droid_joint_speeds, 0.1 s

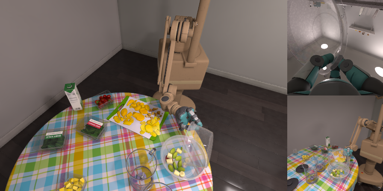R joints -75 74 160 107 51 -166, 60 716 253, -55 80 22, -69 -59 41, 0, tips 0 -14 118, 7 4 118, -8 4 119. Torso joints 104. Camera 314 1136 876, -1 -70 -71, -100 1 0

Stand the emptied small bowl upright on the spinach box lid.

[0.15, -0.34, -0.01, -0.47, 0.08, 0.10, 1.00, 0.000, 0.000, 0.000, 0.000, 0.000, 0.000, 0.000, 0.000, 0.000, 0.000]
